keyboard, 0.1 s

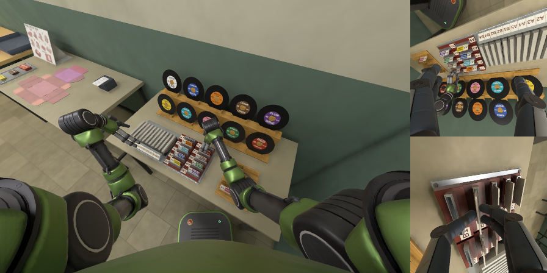R 1 789 422, -27 91 -31, -46 -41 -79, 5, tips 0 -12 145, 12 9 147, -12 10 147. L -369 563 390, 42 89 17, -58 12 81, 126, tips 0 75 145, 12 -74 147, -12 -74 147. Base. Camera 878, 0 83 56, 100 0 0

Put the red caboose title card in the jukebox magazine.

R> z8
